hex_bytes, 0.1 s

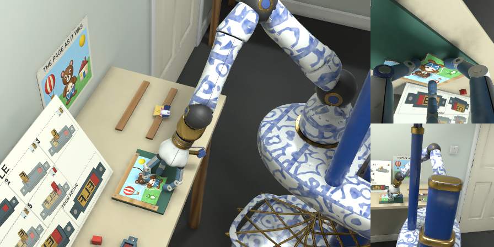R -18 1134 863, -40 90 -15, -13 -22 -97, 48, tips 0 -32 146, 28 16 146, -28 16 147. Camera 1164, 4 72 69, 100 -5 0

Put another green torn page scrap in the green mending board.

800800800800800800A89800800800800800800800800800
